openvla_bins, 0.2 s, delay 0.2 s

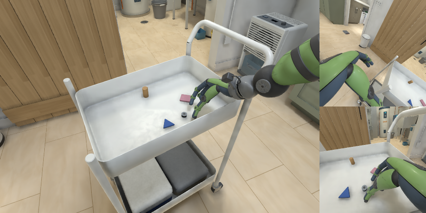R 118 5 633, -55 64 53, -10 -69 72, 27, tips 16 11 147, 16 71 143, 6 35 79. L -211 133 238, 39 -6 92, 92 6 -38, 118, tips 15 27 141, 23 -110 144, 6 -110 144. Camera 1171, -5 -72 -69

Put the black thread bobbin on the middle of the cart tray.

119 133 133 128 128 128 47 128 130 128 128 127 128 128 128 127 128 128 128 128 128 128 255 128 128 128 128 128 128 128 128 128
